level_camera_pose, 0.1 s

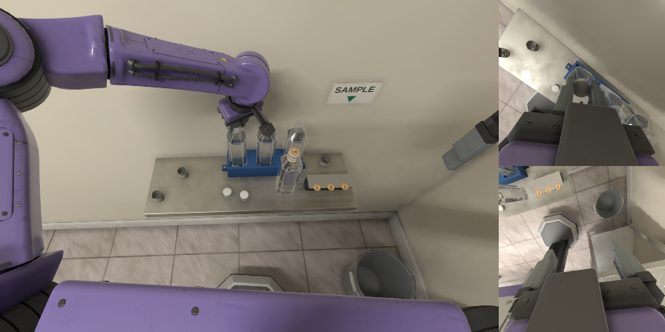R 377 304 196, 0 100 0, 100 0 -5, 94. L -38 472 426, -18 94 30, 86 0 50, 28. Base. Head 3 59. Camera 705, 0 85 52, 100 0 0
R594576299500600500600500495094 L490618356482594530586500550028 B500500500 E500500

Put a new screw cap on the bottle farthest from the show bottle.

L491618356504594535599500487000
